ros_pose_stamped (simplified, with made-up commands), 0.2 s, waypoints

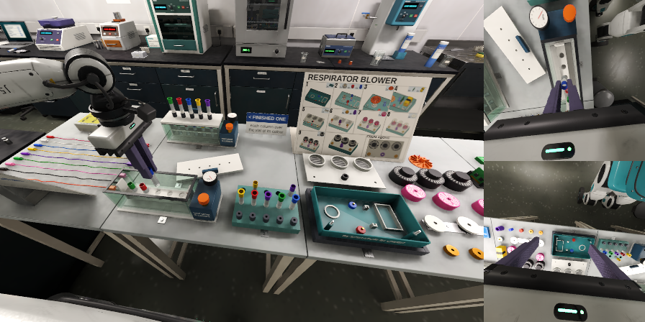R 320 -380 367, 0 0 -100, 0 100 0, 128. L 418 318 156, 0 0 -100, -100 -2 0, 15. Base. Head 9 46. Camera 149 13 516, 69 11 -71, 16 -99 0
right_pose: {position: {x: 0.3198, y: -0.3798, z: 0.3668}, orientation: {x: 0.000, y: 1.000, z: 0.001, w: 0.000}}
right_gripper: {position: 0.1280}
left_pose: {position: {x: 0.4176, y: 0.3182, z: 0.1559}, orientation: {x: -0.714, y: 0.700, z: 0.001, w: 0.000}}
left_gripper: {position: 0.0153}
base: {forward: 0.0000, left: 0.0000, turn_left: 0.000}
head: {pan: 0.158, tilt: 0.796}

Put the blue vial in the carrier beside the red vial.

right_pose: {position: {x: 0.3200, y: -0.3799, z: 0.3667}, orientation: {x: 0.000, y: 1.000, z: 0.000, w: 0.000}}
left_pose: {position: {x: 0.4151, y: 0.3306, z: 0.1253}, orientation: {x: -0.714, y: 0.700, z: 0.002, w: 0.002}}
left_gripper: {position: 0.0133}
head: {pan: 0.159, tilt: 0.796}
